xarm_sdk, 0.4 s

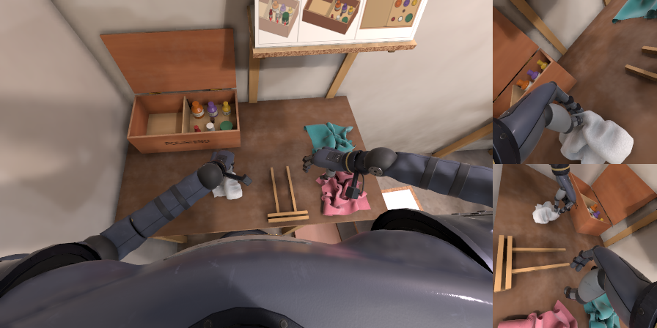R 343 -267 133, 1 1 -100, 65 76 1, 40, tips 15 19 124, 23 74 125, 7 74 125, -10 40 66, -21 39 59. L 412 30 67, 1 0 -100, -96 29 -1, 0, tips 14 -34 125, 24 -48 125, 6 -49 125, -10 -43 56, -22 -42 51. Base. Head -6 66. Camera 109 -6 781, 41 -4 -91, -10 -100 0
right.set_servo_cartesian([343.0, -266.8, 133.2, 179.2, 0.1, 139.5])
right.set_gripper_position(356)
right.move_thumb(14.9, 18.9, 124.4)
right.move_index(23.4, 73.9, 125.2)
right.move_middle(6.6, 74.2, 125.3)
right.move_ring(-9.7, 39.9, 66.1)
right.move_little(-21.4, 39.3, 59.2)
left.set_servo_cartesian([412.2, 30.4, 67.0, -179.4, 0.2, -107.0])
left.set_gripper_position(1)
left.move_thumb(14.3, -33.6, 124.7)
left.move_index(23.9, -48.0, 125.0)
left.move_middle(6.0, -49.4, 125.3)
left.move_ring(-10.3, -43.1, 56.0)
left.move_little(-22.0, -41.7, 50.6)
base.move(0.0, 0.0, 0.0)
head.move(-5.7, 65.8)

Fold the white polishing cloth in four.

right.set_servo_cartesian([343.3, -267.0, 133.0, 179.3, 0.1, 139.6])
right.move_thumb(14.8, 18.9, 124.4)
right.move_index(23.7, 73.9, 125.1)
right.move_middle(6.5, 74.1, 125.4)
right.move_ring(-9.7, 39.8, 66.1)
right.move_little(-21.0, 39.3, 58.7)
left.set_servo_cartesian([429.2, 8.3, 53.0, -179.4, 0.0, -114.4])
left.set_gripper_position(0)
left.move_thumb(16.5, -46.5, 120.8)
left.move_index(22.0, -42.6, 123.1)
left.move_middle(5.5, -43.7, 122.4)
left.move_ring(-10.8, -42.6, 55.7)
left.move_little(-21.5, -41.3, 51.2)
base.move(0.1, 0.0, 0.0)
